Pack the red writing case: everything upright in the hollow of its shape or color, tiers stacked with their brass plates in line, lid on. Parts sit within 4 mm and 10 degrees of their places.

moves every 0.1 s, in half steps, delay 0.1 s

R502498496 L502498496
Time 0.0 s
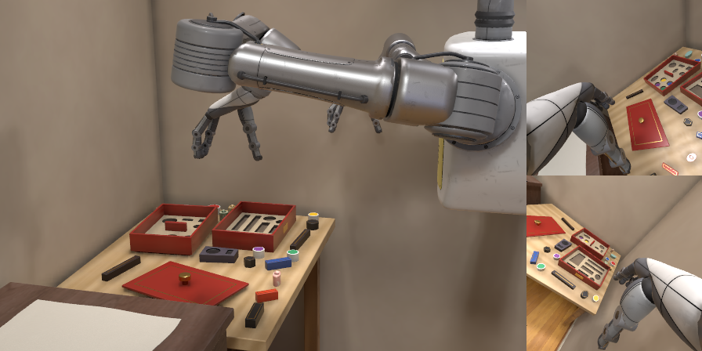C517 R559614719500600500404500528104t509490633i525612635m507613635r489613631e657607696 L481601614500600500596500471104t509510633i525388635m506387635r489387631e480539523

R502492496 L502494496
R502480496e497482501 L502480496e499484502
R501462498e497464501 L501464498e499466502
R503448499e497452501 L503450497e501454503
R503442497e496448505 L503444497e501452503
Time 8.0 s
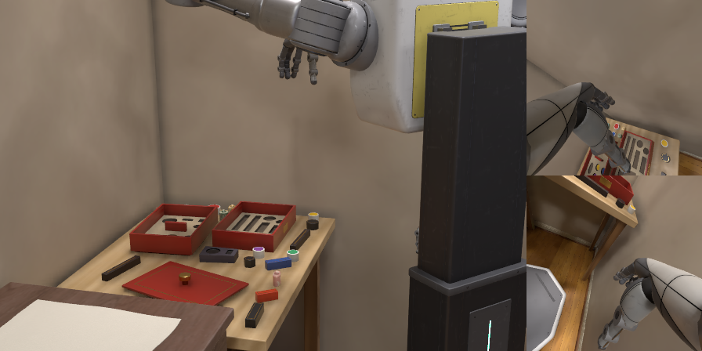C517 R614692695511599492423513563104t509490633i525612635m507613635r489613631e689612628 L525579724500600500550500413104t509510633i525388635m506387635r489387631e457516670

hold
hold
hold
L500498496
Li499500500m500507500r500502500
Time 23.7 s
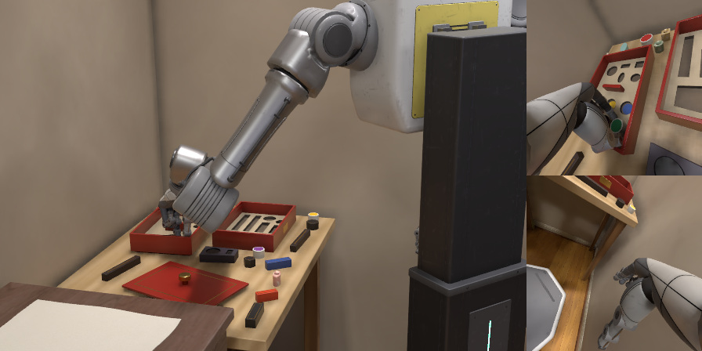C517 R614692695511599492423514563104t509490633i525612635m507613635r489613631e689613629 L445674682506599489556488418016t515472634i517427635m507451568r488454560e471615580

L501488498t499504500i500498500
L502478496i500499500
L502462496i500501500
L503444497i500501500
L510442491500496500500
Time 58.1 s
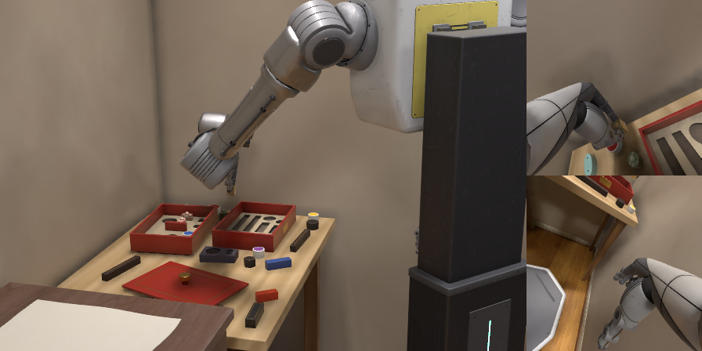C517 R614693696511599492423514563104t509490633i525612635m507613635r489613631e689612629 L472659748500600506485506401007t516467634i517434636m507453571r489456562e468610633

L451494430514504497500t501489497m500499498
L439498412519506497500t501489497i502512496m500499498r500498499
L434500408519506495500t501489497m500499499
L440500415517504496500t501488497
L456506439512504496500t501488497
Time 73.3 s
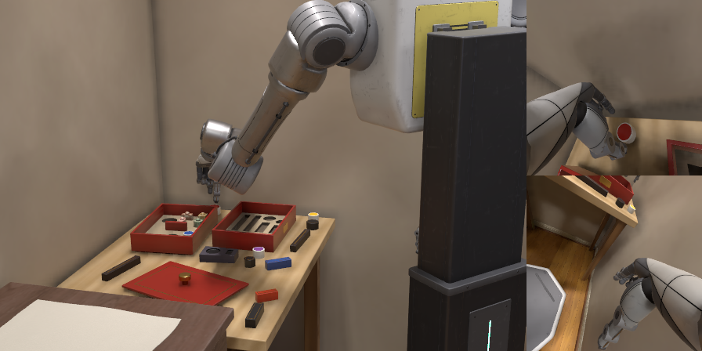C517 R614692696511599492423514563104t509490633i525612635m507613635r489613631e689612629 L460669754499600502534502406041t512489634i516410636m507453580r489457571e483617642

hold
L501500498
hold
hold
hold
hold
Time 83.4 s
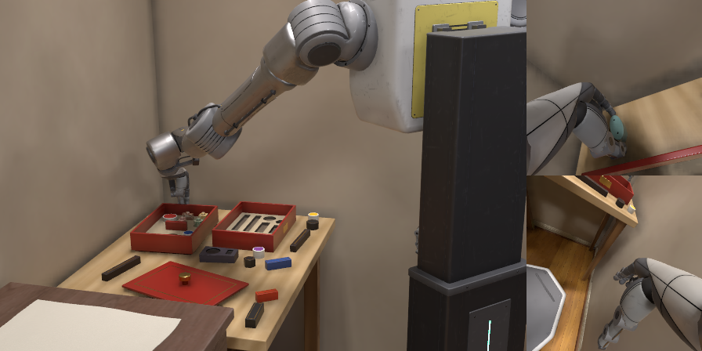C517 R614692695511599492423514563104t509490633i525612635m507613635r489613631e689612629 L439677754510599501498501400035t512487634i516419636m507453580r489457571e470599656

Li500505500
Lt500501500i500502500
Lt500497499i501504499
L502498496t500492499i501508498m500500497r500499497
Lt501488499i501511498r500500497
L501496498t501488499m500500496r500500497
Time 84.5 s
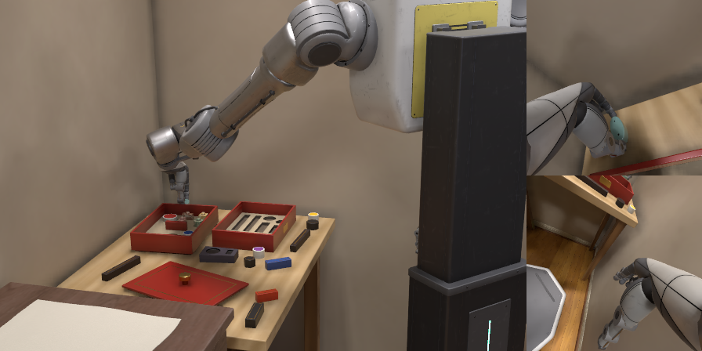C517 R614692696511599492423514563104t509490633i525612635m507613635r489613631e689612629 L439669753510599501498501400031t513485634i516423635m507452573r489456565e467600650

L499428482501502498500t500488499m500500497r500499497
L492454458498504499500t501488499m500500497
L484478435498506499500t501488499m500500497r500499498
L477494408498506499500t501488499m500499498e465508416
L474498392496506498500t501488499r500498499e465504403
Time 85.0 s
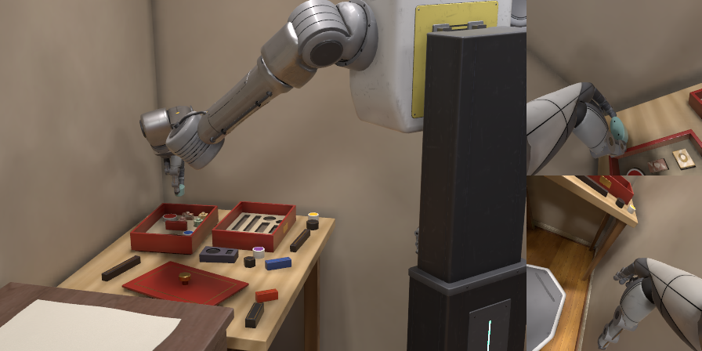C517 R614692696511599492423514563104t509490633i525612635m507613635r489613631e689612629 L436659741510600500495501400032t513485634i516423635m507452568r489455561e459601635

L471500382496508498500t500488499m500499499
L470500379496508498500t500488499
L471498377494508498500t500488499
L472498380494508500500t500488499
L472500389496508500500t500488499
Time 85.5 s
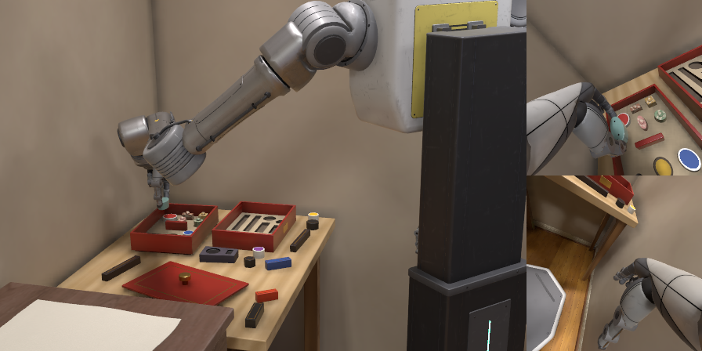C517 R614692695511599492423514563104t509490633i525612635m507613635r489613631e689612629 L428659710509599496488497401032t513485634i516423635m507451568r489453560e452600608

L475500403496506498500t500487499
L482504428496506498500t500487499
L489510452t500487499
R502500501 L497514477t500488499
L501514492t500488499
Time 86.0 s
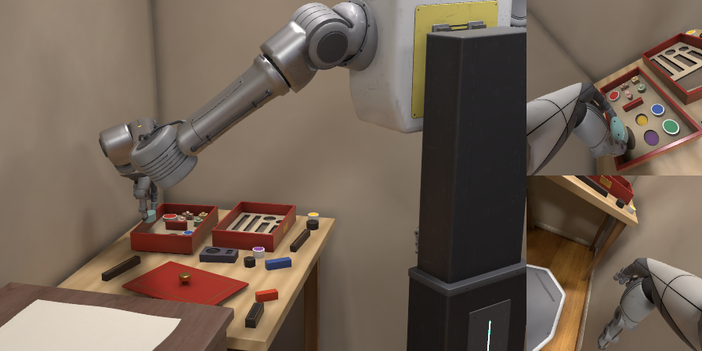C517 R614692695511599492423514563104t509490633i525612635m507613635r489613631e689613629 L423661694509599493485495401032t513485634i516423635m507451568r489453560e450598595

Lt500488499
Lt500488499
L503498499t500488499
Lt500488499
Lt500488499
Lt500488499
L502498501t500488499
Lt500488499
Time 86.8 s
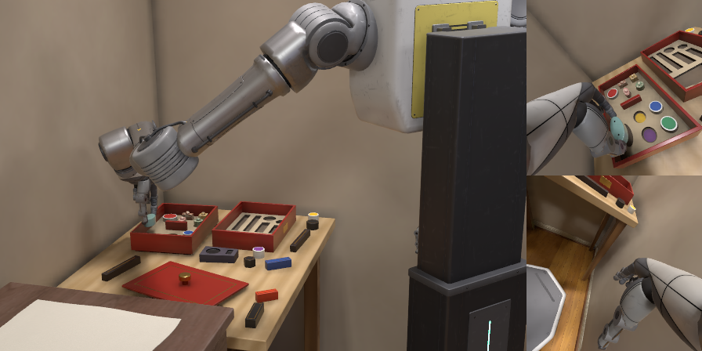C517 R614692695511599492423514563104t509490633i525612635m507613635r489613631e689612629 L423662694509599493485495401032t513485634i516423635m507451568r489453560e451598596

Lt500488499
Lt500488499
Lt500488499
Lt500488499
Lt500488499
Lt500488499
Lt500488499
Lt500488498
Lt500488498
Lt500488499
L504498500t500488499
L504502502500502500500t500488499
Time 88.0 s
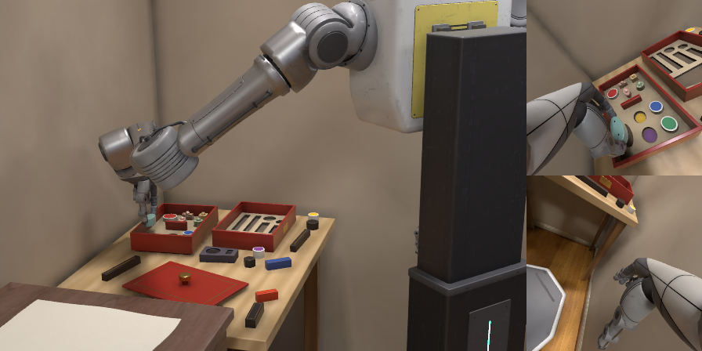C517 R614692695511599492423514563104t509490633i525612635m507613635r489613631e689612629 L423662694509599493485495401032t513485634i516423635m507451568r489453560e451598596

L503510503500504500500t500488499
L503520503499506502500t500488499
L503532503t500488499
L504538502t500488499
L503534499t500488499
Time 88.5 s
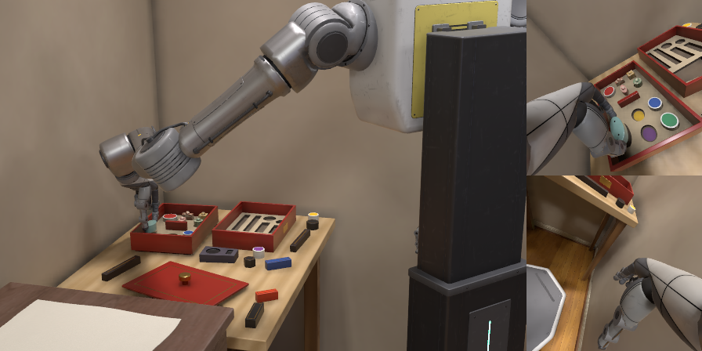C517 R614692696511599492423514563104t509490633i525612635m507613635r489613631e689612629 L424669695509599493482494402032t513485634i516423635m507451568r489453560e452600599

L503526499500502500500t500488499
L503516499t500488499
L502506501t500487499
Lt500487499
L503498499t500488499
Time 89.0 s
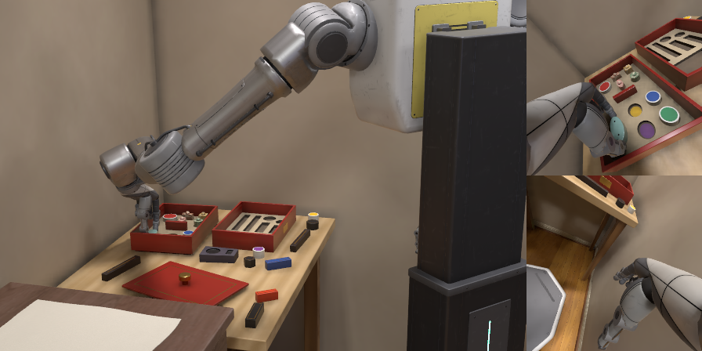C517 R614692695511599492423514563104t509490633i525612635m507613635r489613631e689612629 L423674695509599492481494402032t513485634i516423635m507451568r489453560e453602601

Lt500488499
Lt500488498
Lt500488498
Lt500494499i501506499
L503498499t500500501i500501500
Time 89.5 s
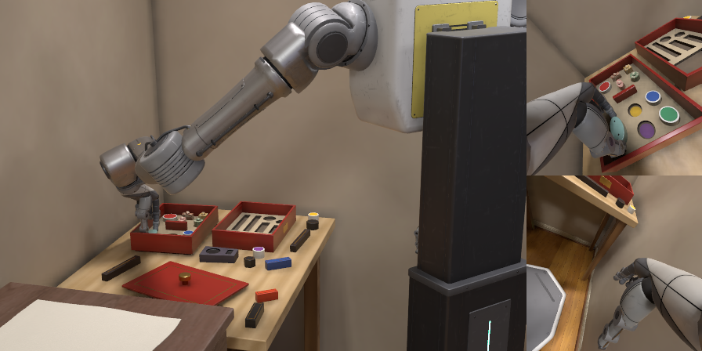C517 R614692695511599492423514563104t509490633i525612635m507613635r489613631e689612629 L424674695509599492481494402032t513485634i516423635m507451568r489453560e453602601

Lt500501500i500499500
hold
Lt500500499i500499500
L502494501t500501500i500499500
L502488501t499505500i500495500m500500501
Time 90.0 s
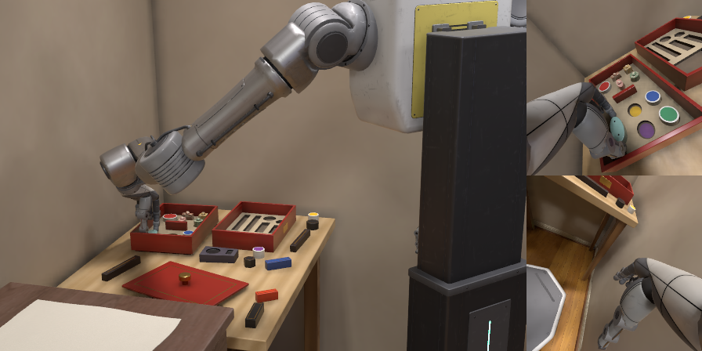C517 R614692695511599492423514563104t509490633i525612635m507613635r489613631e689612629 L424674695509599492481494402035t512487634i516421636m507451568r489453560e453602601

L502478501i500490500m500501506r500502505
L503464499t500502500i500492500r500503507
L503444497t500498500m500500506r500503507
L510444491m500500506r500501506
L526462485502500501500t500497500m500501506
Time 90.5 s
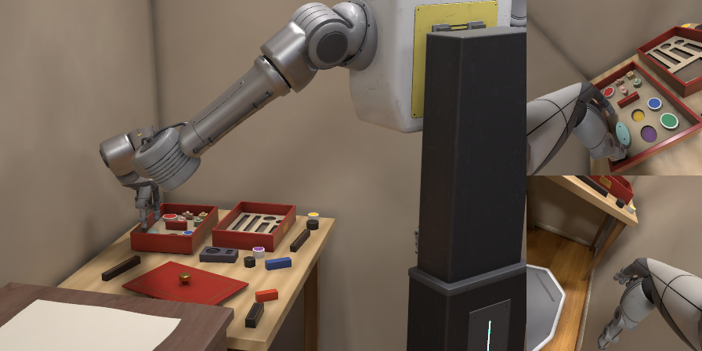C517 R614692695511599492423514563104t509490633i525612635m507613635r489613631e689612629 L424664694509599493481494402042t512489634i516412636m507452575r489457569e451599597

L549482471504502502500t500498500
L577494456504504502500t500498500r500500501
L600498442506504502500
L614500435505504504500
L619498432505504504500
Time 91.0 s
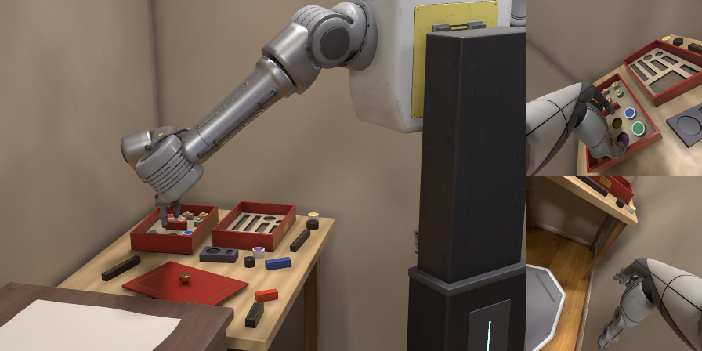C517 R614692695511599492423514563104t509490633i525612635m507613635r489613631e689612629 L444662683505600496479497402039t512487634i516412636m507453579r489457571e457601577

L619500432506504502500
L619500432506504502500e562518413
L619500432506504502500m500500501e571518417
L616504434506506502500e575516423
L609510437504506502500e577514430
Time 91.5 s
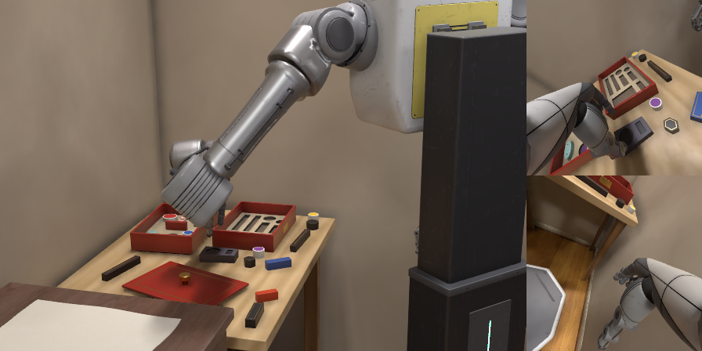C517 R614692695511599492423514563104t509490633i525612635m507613635r489613631e689613629 L474662665502600501475502403039t512487634i516412636m507453580r489457571e473605555

L591522447504504502500
L565534462
L539538479
L516528492500502500500
L505516498
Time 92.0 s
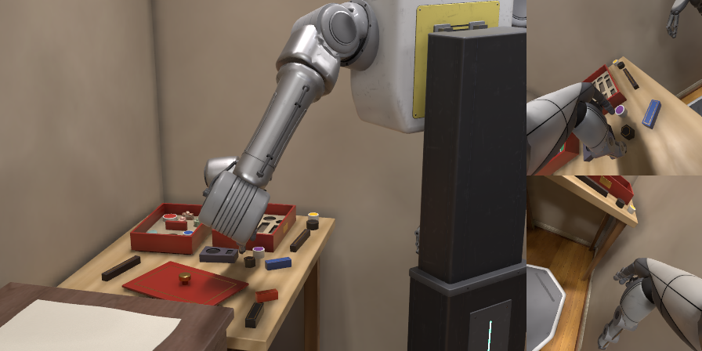C517 R614692695511599492423513563104t509490633i525612635m507613635r489613631e689613629 L488669657501600503473503404038t512487634i516412636m507453580r489457571e487608546

hold
L500502500
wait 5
L502500501
Li500502500
Lt500497500i500505500
L500500500
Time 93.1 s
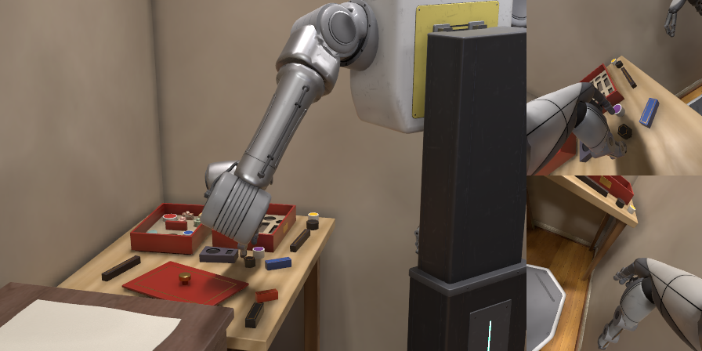C517 R614692695511599492423513563104t509490633i525612635m507613635r489613631e689613629 L488670657501600503473503404037t513486634i516414636m507453580r489457571e487608546

L500502500i500505500
L500504500t500498500i500506500
L502506501t500498500i500506500
L501512503t500497500i500506500
L500524504t500497500i500506500
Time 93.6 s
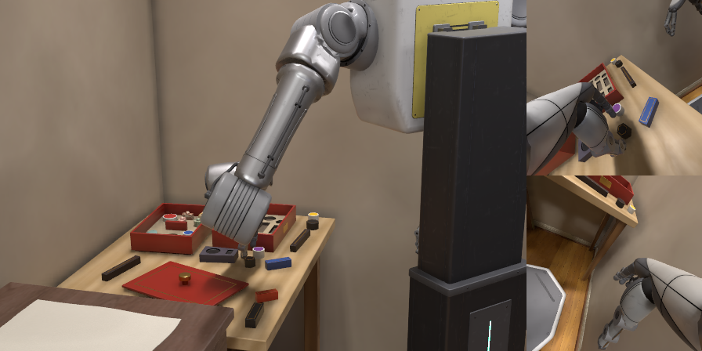C517 R614692695511599492423513563104t509490633i525612635m507613635r489613631e689613629 L488672657501600503473503404029t513483634i516422636m507453580r489457571e487609547

L500534504t501496500i500506500
L501530503t501496500i500506500
L500520500500498500500t501495500i500506500
L500508500t501496500i501506500
Lt501496500i501506500
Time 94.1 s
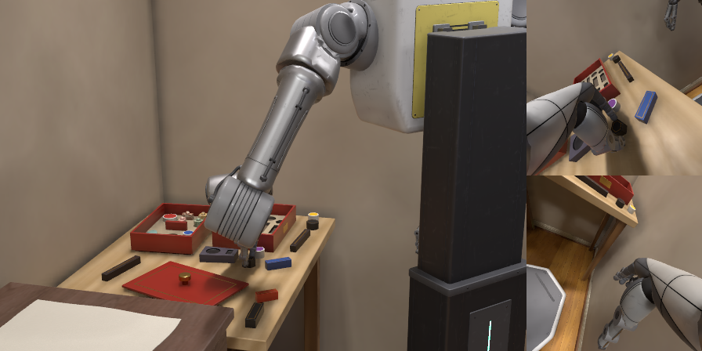C517 R614692695511599492423513563104t509490633i525612635m507613635r489613631e689613629 L488678658501600503473503404018t514477634i516431636m507453580r489457571e489611548

Lt501496500i501506500
Lt500496500i500506500
Lt500499500i500502499
Lt500495499i500506498m500500499
Lt501490498i502510496m500500497r500500497
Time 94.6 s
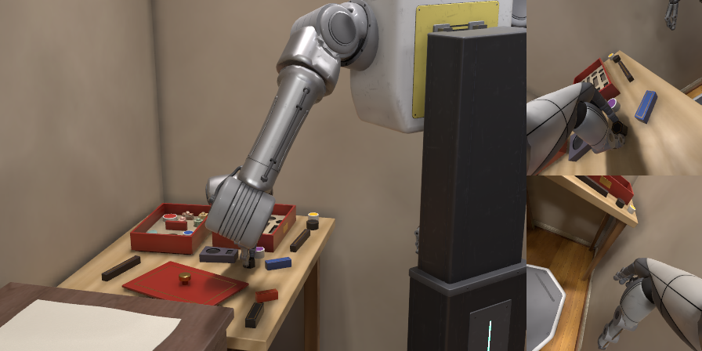C517 R614692695511599492423513563104t509490633i525612635m507613635r489613631e689613629 L488678658501600503473503404014t514475634i517436636m507453580r489457571e489611548

Lt501487497i502512496m500500496
L500500500t501488497r500500497
Lt501487497m500500497r500500497
Lt501487497m500500497r500500497
Lt501488498m500500497r500500497
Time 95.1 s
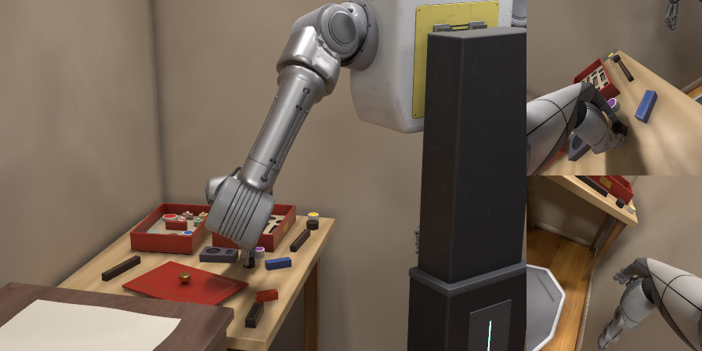C517 R614692695511599492423513563104t509490633i525612635m507613635r489613631e689613629 L488678658501600503473503404013t515474634i517437635m507453575r489456566e489611548

Lt501488498m500500497r500499497
Lt501488498m500500497r500499497
L500496500t501487497m500500497r500499497
L500488500t501487497m500500497
L501468503t501487497m500500497r500499498
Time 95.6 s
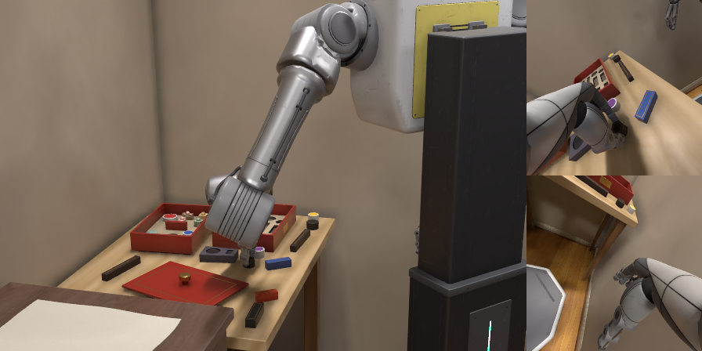C517 R614692695511599492423513563104t509490633i525612635m507613635r489613631e689613629 L488677658501600503473503404013t515474634i517437635m507453571r489455562e488610548

L501442503t501488497m500499497
L505430513t501488497r500498499
L512434529t501488497
L518454555t501488498
L526476582t501488498e499552580
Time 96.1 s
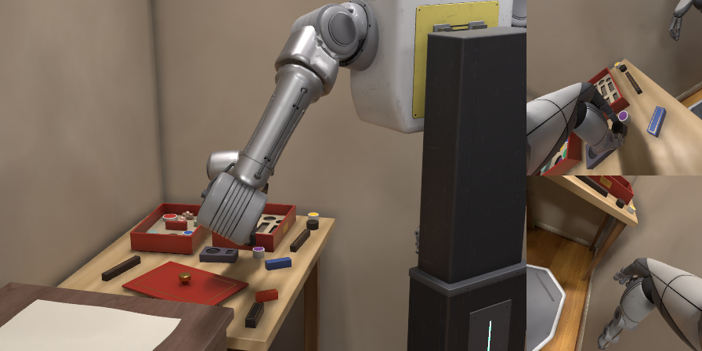C517 R614692695511599492423513563104t509490633i525612635m507613635r489613631e689613629 L490663663501600503473503404013t515474634i517437635m507452568r489453560e484611552

L532492604t501488498e506566604
L534496616t501487497e509564619
L537498619t501487497
L537498619t501487497
L538498617t500488497
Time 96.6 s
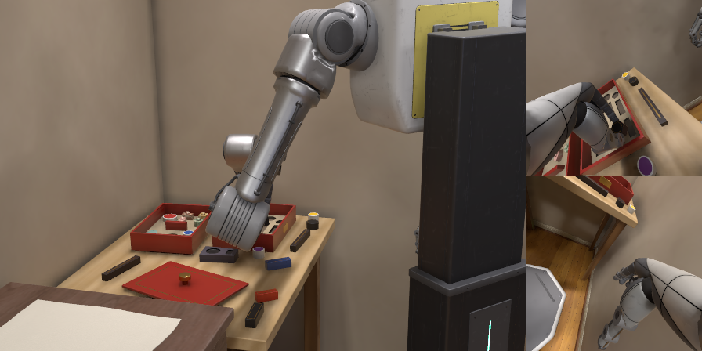C517 R614692696511599492423514563104t509490633i525612635m507613635r489613631e689613629 L499662693501600503473503404013t515474634i517437635m507452568r489453560e487626582

L538498617t500488497
L538498613t500488497
L535496603t500488497
L526500582t500488497
L518504555t500488497
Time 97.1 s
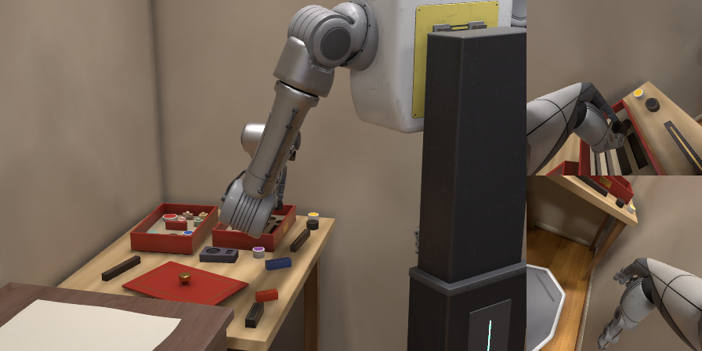C517 R614693696511599492423514563104t509490633i525612635m507613635r489613631e689613629 L508662720501600502473503404013t515474634i517437635m507452568r489453560e491629611

L510510528t500488498
L504512510t500487498
L500512500502498501500t500487498
Lt500487497
Lt500488497
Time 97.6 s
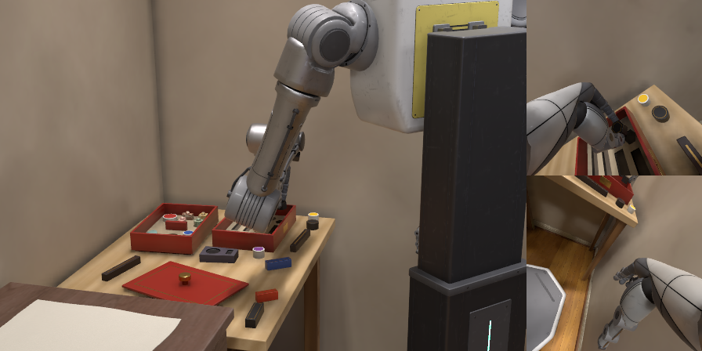C517 R614692696511599492423514563104t509490633i525612635m507613635r489613631e689613629 L509665724501600503474503403013t515474634i517437635m507452568r489453560e493630614

Lt500488497
L501500498t500488497
Lt500487497
Lt500487497
Lt500488497
Lt500488497
Lt500488497
Lt500487497
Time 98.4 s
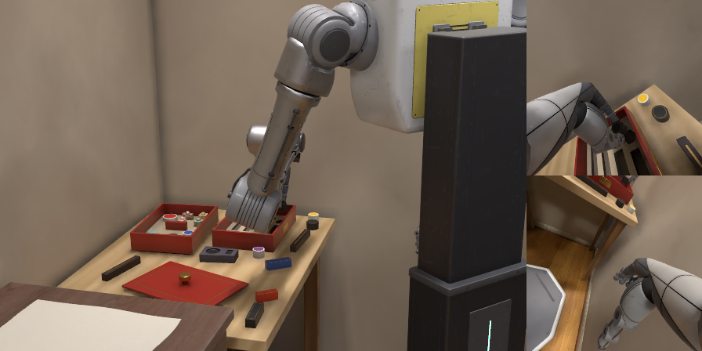C517 R614692696511599492423514563104t509490633i525612635m507613635r489613631e689613629 L509665725501600503474503403013t515474634i517437635m507452568r489453560e493630614

Lt500487497
Lt500488497
L499498497t500488498
Lt500488498
Lt500487497
Lt500487497
Lt500487497
Lt500488497
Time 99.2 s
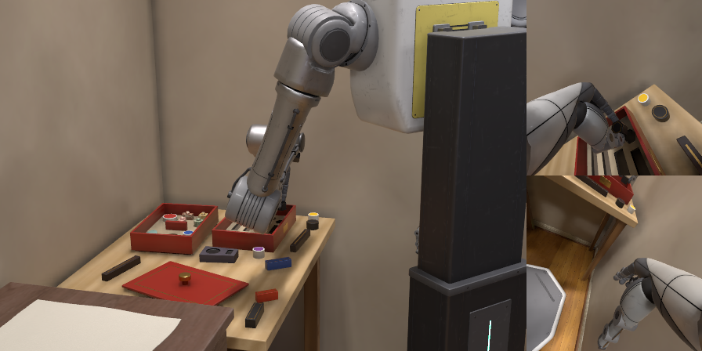C517 R614692696511599492423514563104t509490633i525612635m507613635r489613631e689613629 L509665724501600503474503403013t515474634i517437635m507452568r489453560e493630614

L501500498t500488497
L501504498500498500500t500488497
L499516497500496500500t500487497
L499528497500494500500t500487497
L499536497t500487497
L501538498t500488497
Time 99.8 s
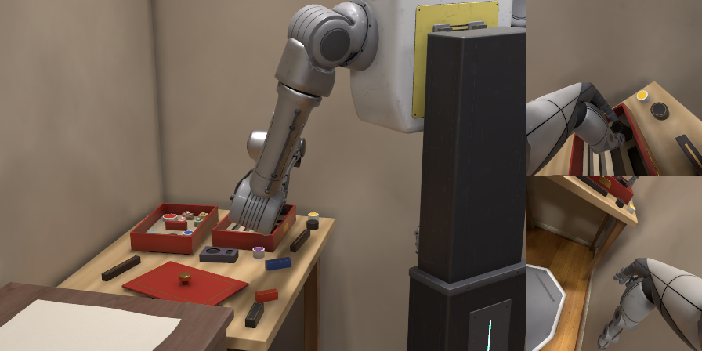C517 R614692696511599492423514563104t509490633i525612635m507613635r489613631e689613629 L509670724501600503477503403013t515474634i517437635m507452568r489453560e495631613

L499532497t500488497
L499522497t500488497
L499512497t500487498
Lt500487498
L501500498t500487497
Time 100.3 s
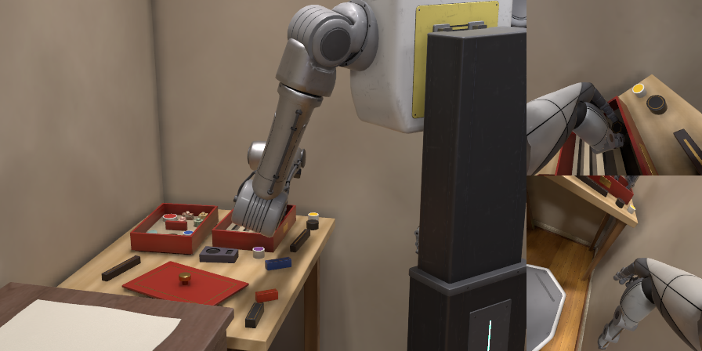C517 R614692696511599492423514563104t509490633i525612635m507613635r489613631e689613629 L509676724501600503477503403013t515474634i517437635m507452568r489453560e496631612

Lt500488497
Lt500488497
Lt500488497
Lt499491498i501508498
Lt500497499i501503499
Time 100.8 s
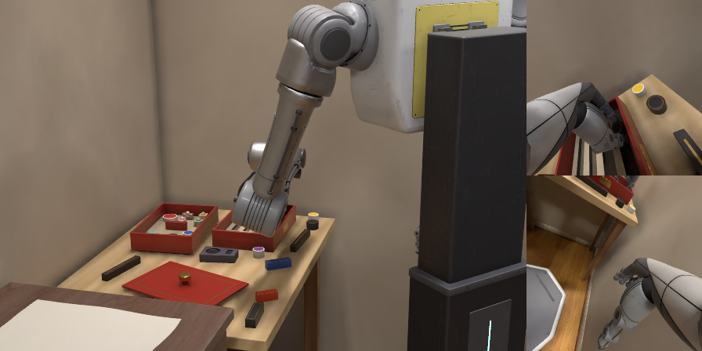C517 R614693696511599492423514563104t509490633i525612635m507613635r489613631e689613629 L509676724501600503477503403014t515474634i517436635m507452568r489453560e496631612

L501500498t500501500i500499500
hold
Lt500501500
Lt500502500i500500499
L499496497t499504500i499498499
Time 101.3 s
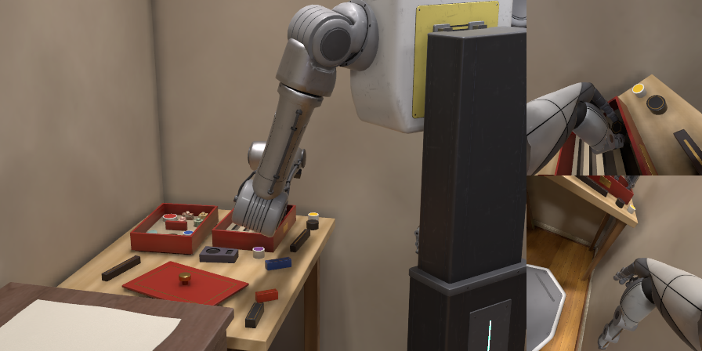C517 R614693696511599492423514563104t509490633i525612635m507613635r489613631e689613629 L509676724501600503477503403016t514475634i517434636m507452568r489453560e496631612

L499488497t499508500i499491499m500501503r500501503
L501476498t498509500i499485500m500500505r500503506
L501456498t499509500i500484500m500503506r500503507
L501442498t499506500i500489500m499501508r500502507
L506446500500504500500m499500507r500501505
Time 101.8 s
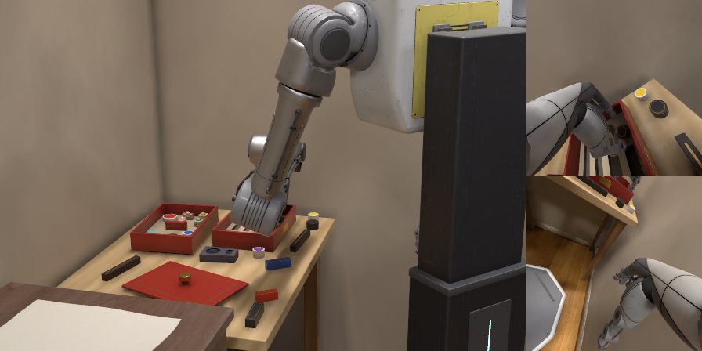C517 R614692696511599492423514563104t509490633i525612635m507613635r489613631e689613629 L509668724501600503477503403035t513486634i516417635m507454575r489456568e495631613

L516462504500510500500t500500501e496496516
L538480513500522500500t500498500r500500502e493492527
L560492523500534500500t500497500i500500501m500500501
L575500529500546500500t500497500
L583500530500550500500
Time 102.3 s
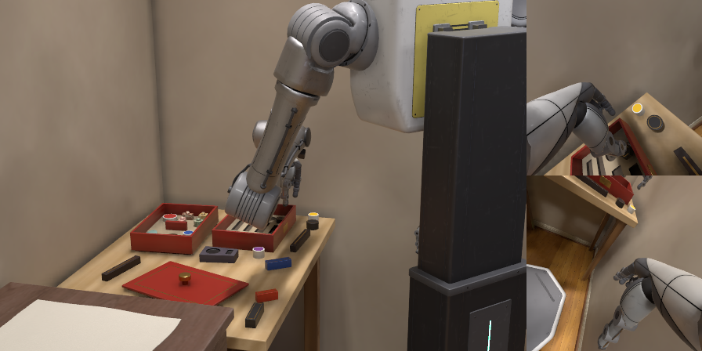C517 R614692696511599492423514563104t509490633i525612635m507613635r489613631e689613629 L520663729501600503455503411035t513485634i516415636m507453580r489457571e491628622

L572502525500544500500t500499500
L553506518501532498500
L529518508501518498500
L513528501499508497500
L503526499
